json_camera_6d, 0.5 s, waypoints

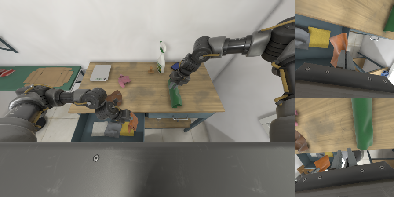R 166 -77 667, -24 48 84, 97 9 23, 18. L -114 132 649, 41 35 84, 91 -18 -37, 3. Base. Head 0 59. Camera 1573, 0 -52 -86
{"right": {"position": [0.166, -0.077, 0.667], "rotation": [-0.036, -0.871, 0.490, 0.969, 0.089, 0.230], "gripper": 0.018}, "left": {"position": [-0.114, 0.132, 0.649], "rotation": [-0.020, -0.918, 0.395, 0.912, -0.179, -0.369], "gripper": 0.003}, "base": [0.000, 0.000, 0.000], "head": [-0.002, 1.028]}

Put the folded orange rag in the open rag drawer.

{"right": {"position": [0.166, -0.077, 0.667], "rotation": [-0.036, -0.871, 0.490, 0.969, 0.089, 0.230], "gripper": 0.018}, "left": {"position": [-0.116, 0.187, 0.730], "rotation": [-0.060, -0.915, 0.399, 0.904, -0.219, -0.367], "gripper": 0.001}, "base": [0.000, 0.000, 0.000], "head": [-0.001, 1.028]}
